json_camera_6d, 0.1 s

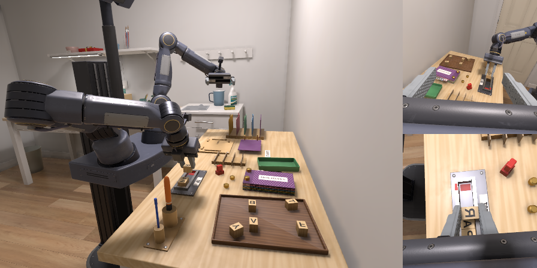R -47 105 787, 18 68 71, 96 4 -27, 27. L 91 -242 1070, 0 43 -90, -100 0 0, 110. Base. Camera 1172, -4 -96 -28
{"right": {"position": [-0.047, 0.105, 0.787], "rotation": [0.214, -0.734, 0.645, 0.961, 0.039, -0.274], "gripper": 0.027}, "left": {"position": [0.091, -0.242, 1.070], "rotation": [0.002, -0.903, -0.430, -1.000, -0.003, 0.001], "gripper": 0.110}, "base": [0.000, 0.000, 0.000]}

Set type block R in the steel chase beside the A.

{"right": {"position": [-0.053, 0.117, 0.797], "rotation": [0.211, -0.734, 0.645, 0.963, 0.041, -0.268], "gripper": 0.023}, "left": {"position": [0.091, -0.242, 1.070], "rotation": [0.001, -0.903, -0.430, -1.000, -0.002, 0.001], "gripper": 0.110}, "base": [0.000, 0.000, 0.000]}
